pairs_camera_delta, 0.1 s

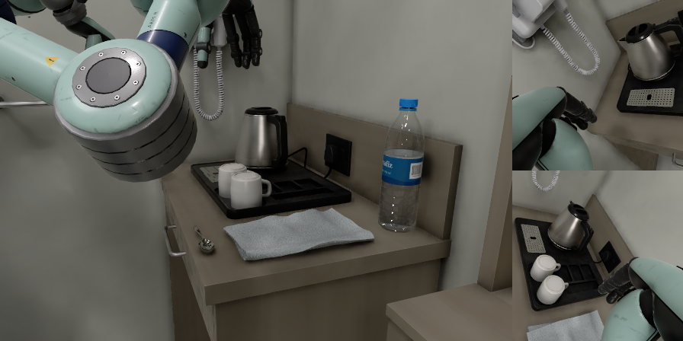R -50 -171 614, 1 96 27, 44 -24 86, 96, tips 15 -12 123, 21 106 124, 4 100 125, -13 104 122. L -338 -206 891, 0 96 27, -44 25 -86, 96, tips 15 12 123, 21 -106 124, 4 -106 125, -13 -107 122. Camera 1135, 0 -96 -27

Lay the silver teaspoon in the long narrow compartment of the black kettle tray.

R: position x=+1 y=+0 z=+0 rotation rx=+0.1 ry=-0.1 rz=+0.0 grip=-22 index index_x=-5 index_y=+0 index_z=+0 middle middle_x=+2 middle_y=-54 middle_z=-38 ring ring_x=+2 ring_y=-63 ring_z=-33 | L: position x=+1 y=+0 z=+0
